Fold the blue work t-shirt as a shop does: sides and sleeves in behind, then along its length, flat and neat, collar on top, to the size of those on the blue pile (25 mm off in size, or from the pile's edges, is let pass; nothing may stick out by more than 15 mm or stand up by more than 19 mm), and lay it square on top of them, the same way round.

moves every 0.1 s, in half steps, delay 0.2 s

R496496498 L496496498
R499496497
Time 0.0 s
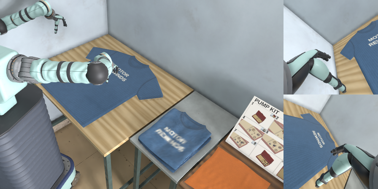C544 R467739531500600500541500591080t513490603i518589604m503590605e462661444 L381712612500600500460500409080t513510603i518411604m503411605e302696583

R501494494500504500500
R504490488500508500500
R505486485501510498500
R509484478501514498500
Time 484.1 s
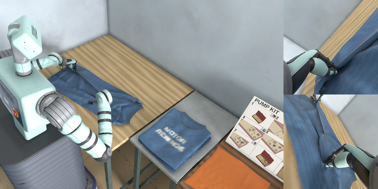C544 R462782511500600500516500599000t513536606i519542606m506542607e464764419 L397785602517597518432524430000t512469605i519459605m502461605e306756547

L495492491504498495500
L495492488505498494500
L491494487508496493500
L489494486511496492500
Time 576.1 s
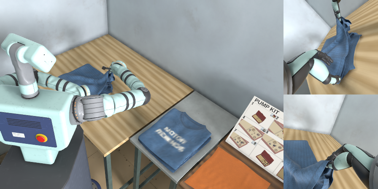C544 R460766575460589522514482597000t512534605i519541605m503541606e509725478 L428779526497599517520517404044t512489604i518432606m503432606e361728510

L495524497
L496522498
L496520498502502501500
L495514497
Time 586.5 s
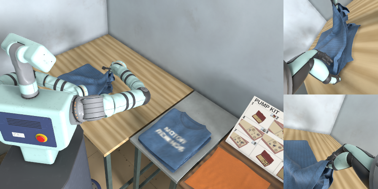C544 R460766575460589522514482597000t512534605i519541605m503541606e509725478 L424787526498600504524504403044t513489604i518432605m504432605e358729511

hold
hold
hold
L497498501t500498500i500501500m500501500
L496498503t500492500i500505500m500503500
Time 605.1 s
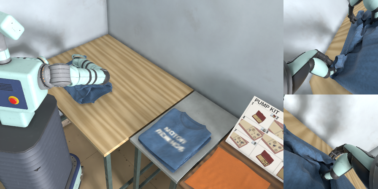C544 R392786621487593535466463586050t512507604i518570605m503571605e452738531 L351786595496599514523515404000t514466603i518454605m504454604e283742557

R486498520e480500519 L498498499498500499500
R485498522t501501500e478500518
R489500523e478498518
R489500522e478496518
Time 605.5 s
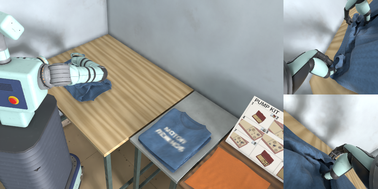C544 R389786626487593535466463586050t513508604i518570605m503571605e448737535 L351786594496599513523514404000t514466603i518454605m504454604e283742557

R490498520e479496516
R490498520t501501500e477496515
R492500521e477496515
R495498520e479494516
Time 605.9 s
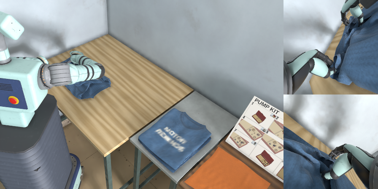C544 R387786631487593535466463586050t513508604i518570605m503571605e444736539 L351786595496599513523514404000t514466603i518454605m504454604e283742557

R494498517e481494515
R496498518t499501500e481494515
R497500516e482496514
R496498512t499501500e484496510
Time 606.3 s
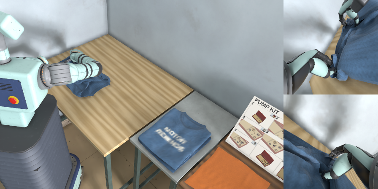C544 R386786635487593535466463586050t514508604i518570605m503571605e441734542 L351786595496599513523514404000t514466603i518454605m504454604e283742557

R497498510t499501501e485496508
R500500509e488498507
R500500504e491500505
R499500502t499502500e492500503
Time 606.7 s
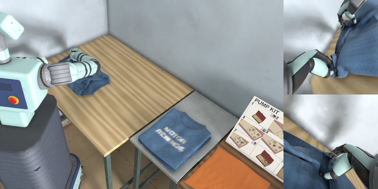C544 R385786638486593535466463586050t513508605i518570605m503571605e438733544 L351786595497599513523514404000t514466603i518454605m504454604e283742557

Re492500503
Rt498502500
Rt498501500
hold
hold
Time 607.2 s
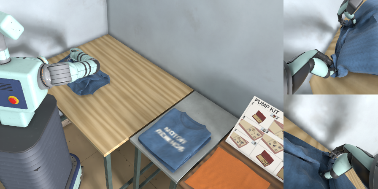C544 R385786638487593535466463586049t513509605i518570605m503571605e438732544 L351786595497599513523514404000t514466603i518454605m504454604e283742557

hold
R502500496
R504500493
R504500491
R505500489t498498499
R507500486
R508498484
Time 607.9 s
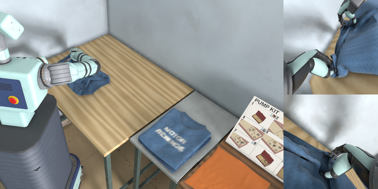C544 R386786637487593535466463586047t513511605i518570605m503571605e440733543 L351786595497599513523514404000t514466603i518454605m504454604e283742557

R507498481t499495500
R508500479500498500500
R507498481t500495500
R507498481
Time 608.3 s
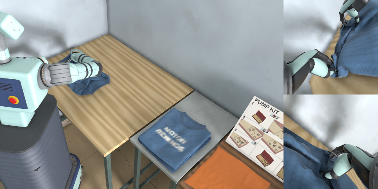C544 R387787634487593535466462586047t511510604i518570605m503571605e442734541 L351786595497599513523514404000t514466603i518454605m504454604e283742557

R509500482t501494500
R508500484
R505500485
R504500487
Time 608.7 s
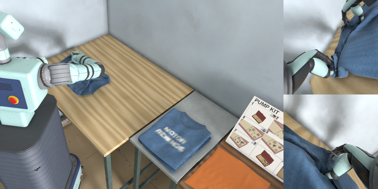C544 R389787631486593535465463586048t512510604i518570605m503571605e446735538 L351786595497599513523514404000t514466603i518454605m504454604e283742557

R504500487t501494500
Rt501494501
R503500495
Rt501493501
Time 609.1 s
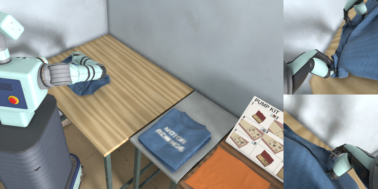C544 R390787628486593535465463586048t512509604i518570605m503571605e448736536 L351786595497599513523514404000t514466603i518454605m504454604e283742557

hold
Rt500492500
hold
Rt500491499
R499496497
R500490496
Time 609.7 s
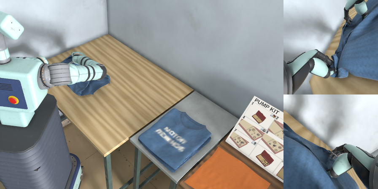C544 R390787628486593535465463586048t513510605i518570605m503571605e448736536 L351786595497599513523514404000t514466603i518454605m504454604e283742557

R502480496
R501470498501500503500
R500462496
R501460494500502500500t500504500
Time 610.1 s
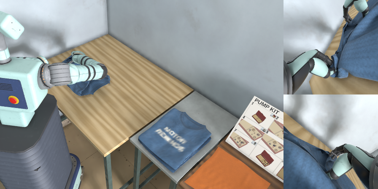C544 R391783628486593535466462586056t513502604i518570605m503571605e450734536 L351786595496599513523514404000t514466603i518454605m504454604e283742557

R504466493498506499500t500506500
R505476489496510500500t500504500i500502500m500502500
R511482483494516499500
R518484473492520498500t500499500i500504500m500503500
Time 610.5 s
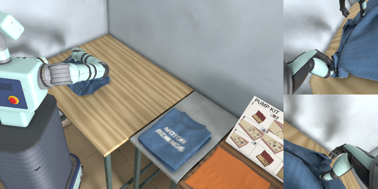C544 R392777627487593534468463587052t513505604i518570605m503571605e452732536 L351786595497599513523514404000t514466603i518454605m504454604e283742557

R527486460491522500500t500498500m500503500
R534488450489522499500
R540488442490524497500t500497500i500503500m500503500
R543490436488526496500i500502500
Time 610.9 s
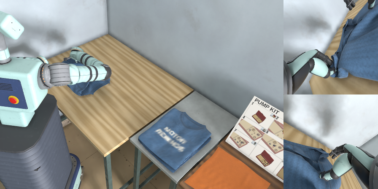C544 R398774618493595529484470594057t513505604i518574605m503574605e457733531 L351786595497599513523514404000t514466603i518454605m504454604e283742557

R544492433487526498500t500496500i500504500m500504500
R546494434487526498500t500498500i500502500m500502500
R541498440487528498500t500496500i500504500m500504500
R535500446487528500500t500498500i500502500m500502500e517498479
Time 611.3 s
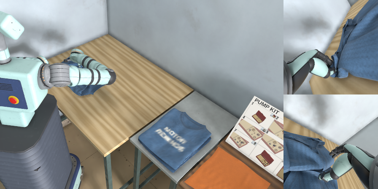C544 R407772605498597523501477597063t513502604i518577605m503577605e463734524 L351786595497599513523514404000t514466603i518454605m504454604e283742557

R533502451488528501500t500495500i500504500m500505500e516498481
R529506454490526502500t500498500i500502500m500502500
R527510458490526502500t500495500i500504500m500505500
R527512460490526502500t500498500i500502500m500502500
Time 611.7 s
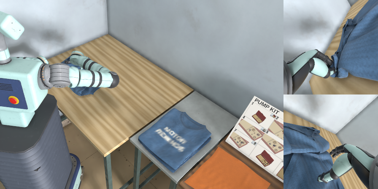C544 R415773594501599515522486597071t513498604i518581605m503581605e467734518 L351786595496599513523514404000t514466603i518454605m504454604e283742557

R523514462490524502500t500496500i500504500m500505501 L499498497
R521516466492522503500t500498500i500502500m500502500
R519516469492520503500t500496499i500504499m500504500
R516516472493518501500i500502500
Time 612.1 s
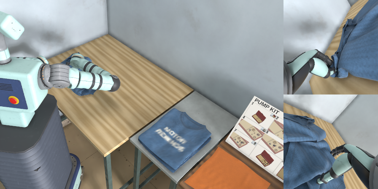C544 R422777584501600507542493591080t513493604i518586605m503586605e469737511 L351786595496599513523514404000t514466603i518454605m504454604e283742557

R511514477495514502500t500497499i500503499m500503500
R510512480495512502500m500502500
R508508484496512500500
R506506487497510501500
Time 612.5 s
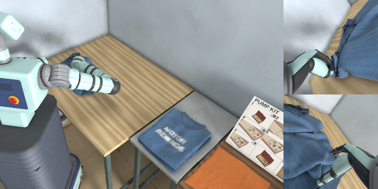C544 R425781579500600503551498586080t513490603i518588605m503589605e470738509 L351786595496599513523514404000t514466603i518454605m504454604e283742557

R504504491
R503502495498502499500
hold
hold
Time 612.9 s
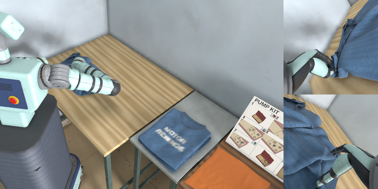C544 R427783577499600501556500583080t513490603i518588605m503589605e470739507 L351786595496599513523514404000t514466603i518454605m504454604e283742557

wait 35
R501500494
R504504491
R508508488
R510510485
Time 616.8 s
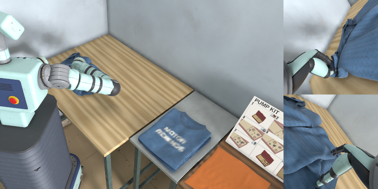C544 R427783576499600500556500583080t513490603i518588605m503589605e470739506 L351786595496599513523514404000t514466603i518454605m504454604e283742557

R512512484501502498500
R512512484
R509510487
R507506490
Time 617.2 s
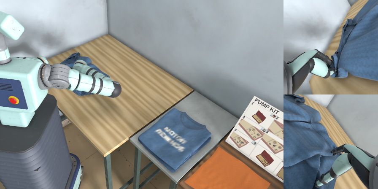C544 R430787573500600501557500582080t513490603i518588605m503589605e472739502 L351786595496599513523514404000t514466603i518454605m504454604e283742557

Re504492502
hold
hold
hold
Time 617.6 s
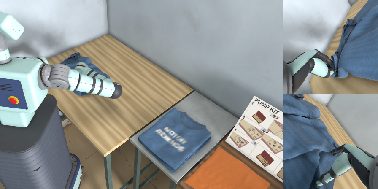C544 R431788572500600501557499582080t513490603i518588605m503589605e473738501 L351786595496599513523514404000t514466603i518454605m504454604e283742557

hold
R499498497
R498500499
R498502499
R496504498
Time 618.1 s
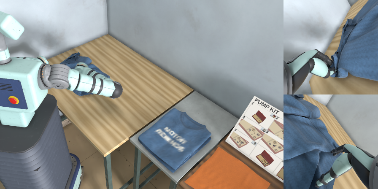C544 R431788572500600501557500582080t513490603i518588605m503589605e473738501 L351786595496599513523514404000t514466603i518454605m504454604e283742557

R497504496
R499504497
R498502499
R498502499
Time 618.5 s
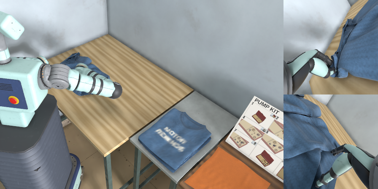C544 R431790572500600501557500582080t513490603i518588605m503589605e472739501 L351786595496599513523514404000t514466603i518454605m504454604e283742557

R498504499
R498506499
R498496499
hold
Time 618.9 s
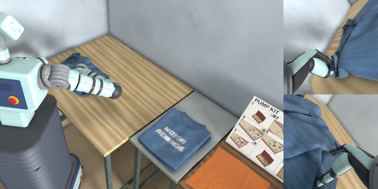C544 R431791572501600501557499582080t512489603i518588605m503589605e472739501 L351786594497599513523514404000t514466603i518454605m504454604e283742557

Rm501500501
hold
hold
hold
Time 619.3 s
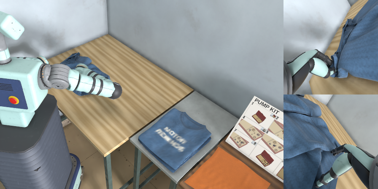C544 R431790572500600501557499582080t512489603i518588605m503590605e472739501 L351786595496599513523514404000t514466603i518454605m504454604e283742557

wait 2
R499500497
R499500493
R501498489m500500499
R502498487
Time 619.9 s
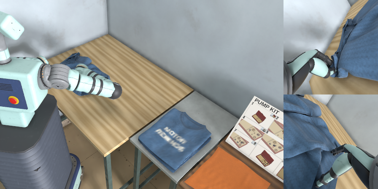C544 R431790572500600501557499582080t513489603i518588605m504590606e472739501 L351786595496599513523514404000t514466603i518454605m504454604e283742557

R503500484m500498500
R503500481m500498500
R502498479
R503498477m499498501
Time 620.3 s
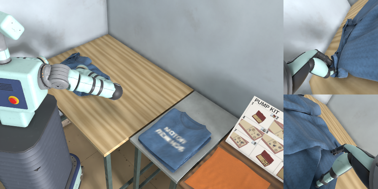C544 R432791569500600501557499582080t513489603i518588605m504591605e474738498 L351786595496599513523514404000t514466603i518454605m504454604e283742557

R505500476m499498501
R503500475
R503500475
R503500475
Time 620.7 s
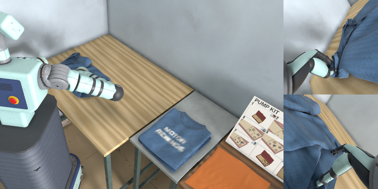C544 R433791564500600501557499582080t513489603i518588605m504591605e475737494 L351786595497599513523514404000t514466603i518454605m504454604e283742557

R503500475m499497501
R503500475497500501500
R503500479
R503500481
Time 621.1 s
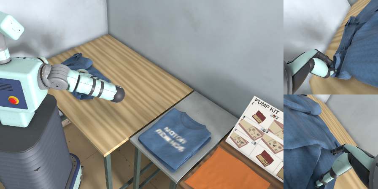C544 R434791559500600501557499582080t513489603i518588605m504591605e477736491 L351786595497599513523514404000t514466603i518454605m504454604e283742557

R502500483
R502500487m499496501
R502500492
R501500494
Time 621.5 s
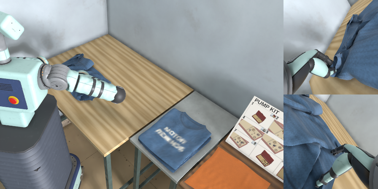C544 R435790556500600501557499582080t513489603i518588605m504590605e478734488 L351786595496599513523514404000t514466603i518454605m504454604e283742557

hold
hold
hold
Rt499501500
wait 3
R500500496m498496501
R502500492t499501500
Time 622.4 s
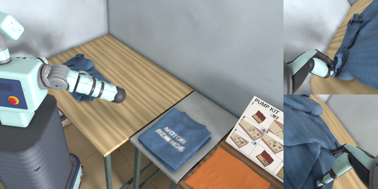C544 R435790555500600501557499582080t513490603i518588605m504590605e478733488 L351786595496599513523514404000t514466603i518454605m504454604e283742557

R505500489
R508500488t500501499
R509500487t501500500
R510500485t501499500m499497500
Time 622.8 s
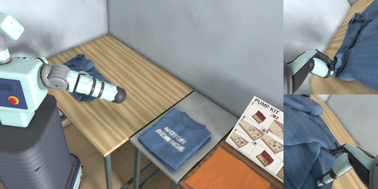C544 R436790554500600501557499582080t512491603i518588605m503589605e479732487 L351786595497599513523514404000t514466603i518454605m504454604e283742557

R511500483
R513500482t500499500m500498500
R513500482
R511500483
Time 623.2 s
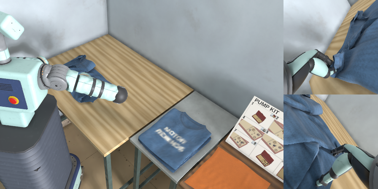C544 R439790551500600501557499582080t513490603i518588605m503588605e481728483 L351786595497599513523514404000t514466603i518454605m504454604e283742557

R510500485m499500500
R509500487m499500501
R508500488
R506500492
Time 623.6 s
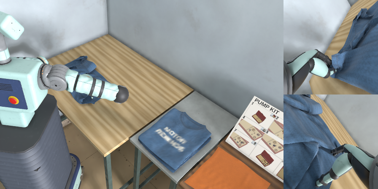C544 R442790548500600500556499583080t513490603i518588605m504589605e482725481 L351786595497599513523514404000t514466603i518454605m504454604e283742557

R504502493
hold
hold
hold
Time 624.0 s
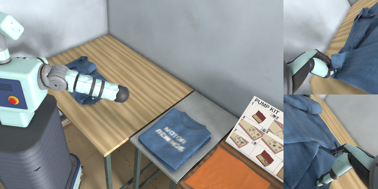C544 R443790547501600501556499583080t513490603i518588605m504590605e483724480 L351786594497599513523514404000t514466603i518454605m504454604e283742557

hold
Rm498498500
hold
hold
hold
Rm498498501
hold
hold
hold
Rm498497501
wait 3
R501496498
R501492498
R498482499
R496470500m500499500
R496464500m501501499
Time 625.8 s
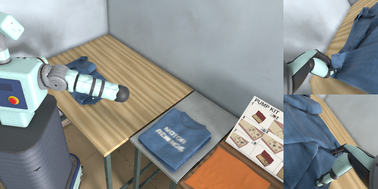C544 R443790546500600500557500582080t513490603i518588605m502588606e483723480 L351786595496599513523514404000t514466603i518454605m504454604e283742557

R495464502t500502501i500499500m502499499
R493468505500498500500m502500500
R490472511500496500500t500504502i500497501m501498500
R486474524501494498500t500507502i500501500m500499500
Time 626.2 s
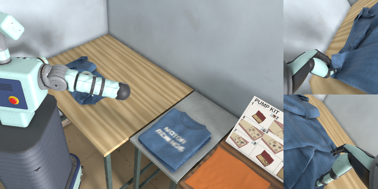C544 R442783547500600500557500582080t513490603i518588605m503588605e484719481 L351786594496599513523514404000t514466603i518454605m504454604e283742557

R480476537503492499500t500511502i500498500m500497500
R471476550503492499500t500503500m500496500
R466476561504492497500t500502499m500495500
R461478574504492497500i500497499m500495500
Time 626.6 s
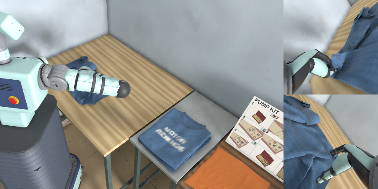C544 R439778554500600501552499585073t513499606i518583606m503585605e483722488 L351786594496599513523514404000t514466603i518454605m504454604e283742557

R457480583505490498500t500502500i500498500m500499500e468536578
R453484586505490498500t499501500i500500499m500498500
R453486586504490500500t499505500i500496500m500495500
R456490581503492499500
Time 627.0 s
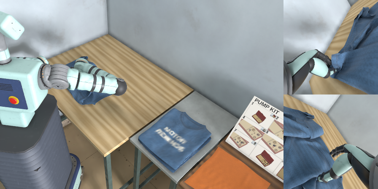C544 R430774572502600504546496589068t513499605i517580606m504581605e476731504 L351786595496599513523514404000t514466603i518454605m504454604e283742557

R458494575503492499500t500504500i500495500m500495500
R461498570504492500500t500504500i500495500m500495500
R463500566504494500500t500504500i500496500m500495500
R464502565503494499500t500504500i500495500m500495500
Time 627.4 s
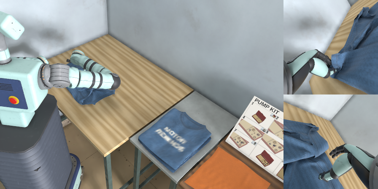C544 R421773590502600505540495591059t513504605i517576605m504575605e466735519 L351786595496599513523514404000t514466603i518454605m504454604e283742557

R465504563502494501500t500504500i500495500m500496500
R468504560502496501500t500501500i500499500m500499500
R471504555502496501500t500507500i500496500m500497500e462494541
R472506548502496501500t500501500i500499500m500499500e464492536
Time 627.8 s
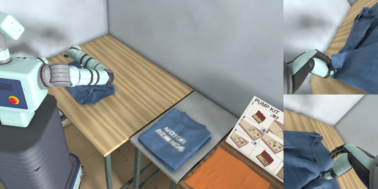C544 R413774605502600505537494593049t513508605i517570605m504570605e456736530 L351786595496599513523514404000t514466603i518454605m504454604e283742557

R476508544503496499500t500504500i500496500m500498500
R479508539503496499500t500499500i501500500m499500500
R481506533i500501500m499500500
R485506526502498501500m500501500
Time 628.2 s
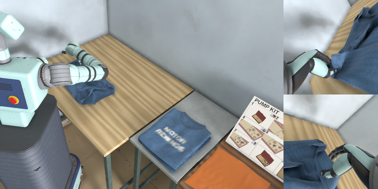C544 R407776616502600505534494594044t513511605i517567605m504568605e448735537 L351786595496599513523514404000t514466603i518454605m504454604e283742557

R488504519i500501500
R492502512m501500500
R495500506
R496498503500498500500
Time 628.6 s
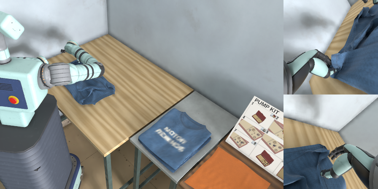C544 R404777622502600506532494594046t513510605i518569605m503569605e444735539 L351786595496599513523514404000t514466603i518454605m504454604e283742557

hold
hold
hold
R501496498500502500500t500494500i500505500m500505500
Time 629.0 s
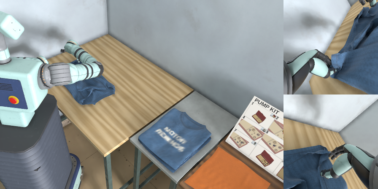C544 R403778623502600506531494595045t513510605i518569605m504569605e443735540 L351786595497599513523514404000t514466603i518454605m504454604e283742557

R502496501t500488500i500511500m500511500
R503496504499504502500t500484500i500515500m500515500
R504498506498506504500i500511500
R505498509497506505500
R505496512497506505500
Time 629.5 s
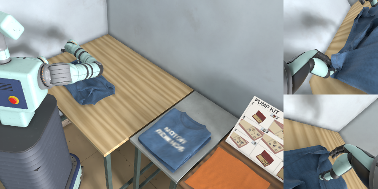C544 R404778624501600505534495594071t512497605i518581606m504581606e442734541 L351786595497599513523514404000t514466603i518454605m504454604e283742557

R506498514495508506500
R505498516495510506500
R506498519496512509500
R508500520496512509500
